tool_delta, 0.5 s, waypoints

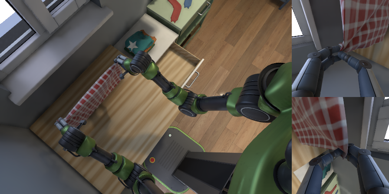R -123 876 458, -68 52 52, -41 -85 32, 0, tips 0 -2 141, 12 5 145, -12 5 144. L -382 876 124, -67 53 52, 31 83 -46, 0, tips 0 2 140, 12 -9 145, -12 -2 143. Base. Camera 1918, 3 96 28, 100 -3 0

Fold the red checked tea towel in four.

R500441479507500500500t500515492i500486493m500486493 L510559481494501500500t500486492i500517492m500509495 B500500500
